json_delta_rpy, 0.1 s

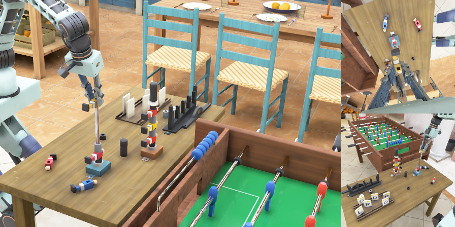R 540 -155 277, 3 34 -94, -100 9 0, 20. Base. Camera 1251 -1414 931, -30 85 -44, 93 36 4

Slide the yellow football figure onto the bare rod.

{"arm": {"position": {"x": 0.0, "y": -0.6, "z": -9.2}, "grip": 0.00}}
